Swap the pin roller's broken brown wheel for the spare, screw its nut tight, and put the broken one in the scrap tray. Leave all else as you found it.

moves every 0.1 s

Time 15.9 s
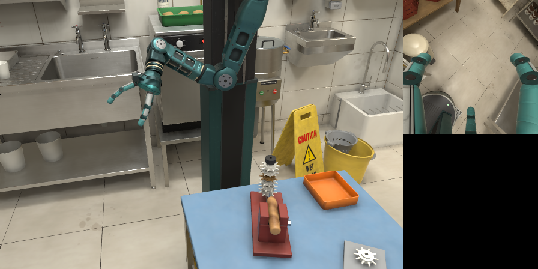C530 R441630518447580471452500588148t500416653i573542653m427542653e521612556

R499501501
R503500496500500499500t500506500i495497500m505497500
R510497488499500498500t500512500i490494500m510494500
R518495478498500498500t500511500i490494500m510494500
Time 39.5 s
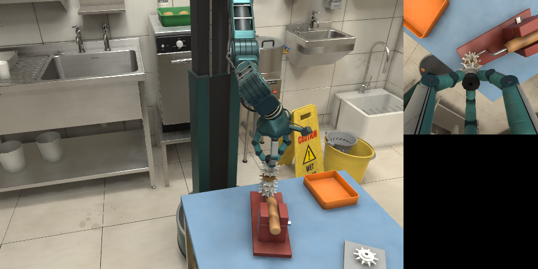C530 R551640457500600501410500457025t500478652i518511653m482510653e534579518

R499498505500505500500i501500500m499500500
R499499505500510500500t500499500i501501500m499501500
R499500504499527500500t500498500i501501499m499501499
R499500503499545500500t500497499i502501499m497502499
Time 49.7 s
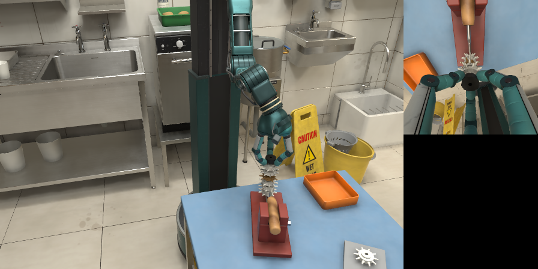C530 R551640457499600500415499552024t500479652i518510652m483510652e535596534

R499499503501444499500
R499499503500447499500
R500498504500450499500
R500498506501458500500
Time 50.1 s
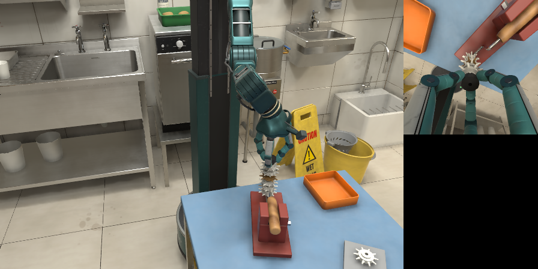C530 R551640456500600500403500475024t500479652i518510652m483510652e534584522

R500498506501477500500
hold
hold
Rt500514494i485490491m516490491
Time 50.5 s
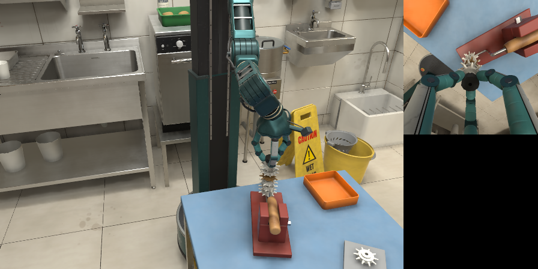C530 R551640456500600501410500456024t500479652i518510652m483510652e534578518

R500498506500502500500t500506498i493495497m507495497
R500498506500505500500t500499500i500500501m499500500
R500498506499510500500t500499500i501500500
R499499505499527500500t500498500i501501500m499501500
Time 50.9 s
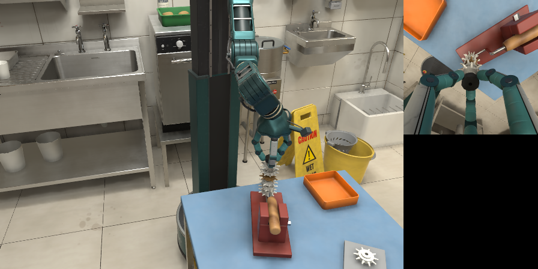C530 R551640457500600501407500463028t500477653i520511653m481511653e534581520

R499500503499546500500t500498500i501501499m499501500
R499500502499554500500t500497499i503501499m497501499
R499500502499556500500t500497499
R500500502500556500500t500499500m498501500
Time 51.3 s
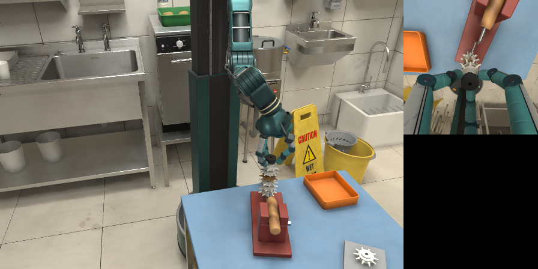C530 R550640457499600500407499537033t500474652i522512652m479512652e534594531

R500501502500555499500m498501500
R500501502499555500500i501500501
R500500502499551500500m499501500
R500499502499532500500
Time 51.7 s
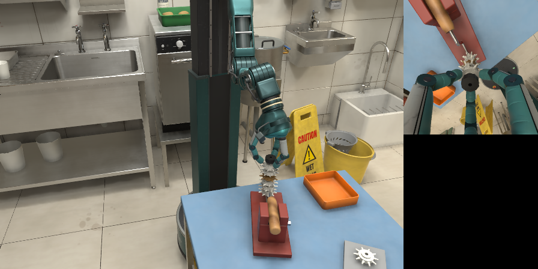C530 R551640456500600500463500593036t500474652i523513652m477513652e538601539

R500500502
hold
R499501502500500500500
R499500502
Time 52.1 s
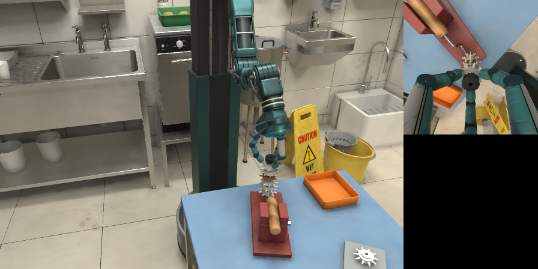C530 R551640456500600500472500596036t500474652i523513653m477513652e539601540

hold
Rt500503500i497498500m502499500
Rt500505500i495497500m504498500
Rt500505500
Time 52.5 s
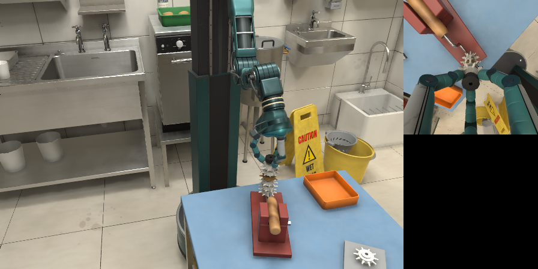C530 R551640457500600500472500596029t500477652i520511653m479512652e539601540

Rt500505500i495497500m504498500
R498500502500499500500t500499500i499500500m504498501
Rt500504498i494497497m504498498
R499501502500499500500t500510495i487493493m511494494
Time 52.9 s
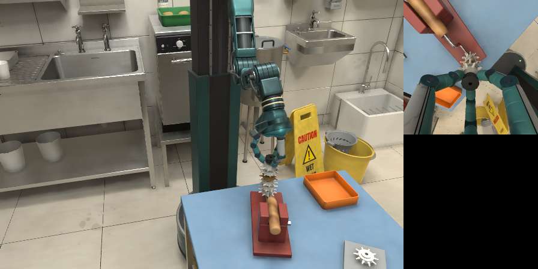C530 R551640457500600500471500596027t500478652i518511653m481511653e539601540

R499500501500497500500t500515494i483490491m516491491
R499500501500492500500
R499500502500474500500
R499500502500455500500t500514494i484490491m515491492
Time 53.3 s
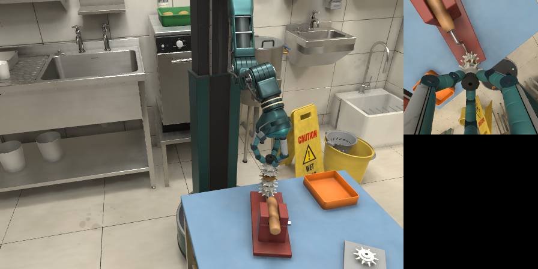C530 R551640457499600500454500589025t500479652i518510652m482510652e538600539

R499500502500446500500t500515493i483490490m516490491
R499500502501444500500i482489490
R499499502501444499500m516490491
R499499503501445499500i482489490m516490491
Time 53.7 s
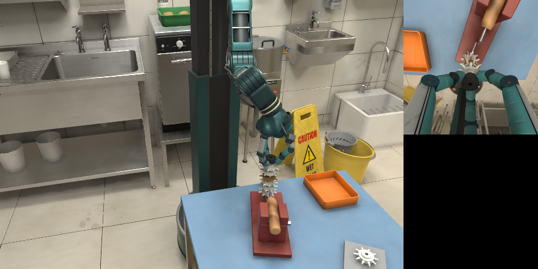C530 R551640457499600500403499526024t500479652i517510652m482510652e534593530

R499499504500448499500
R499498505500452499500
R500498506501465500500
R500498506501484500500
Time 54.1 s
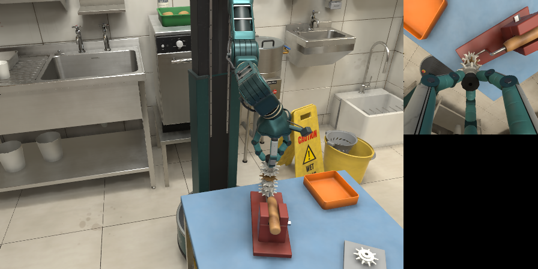C530 R551640456500600500409500459024t500479652i517510652m482510652e534580519

hold
hold
R500498507500502500500t500511496i487492494m512492494
R500498506500503500500t500503499i496498499m504498499
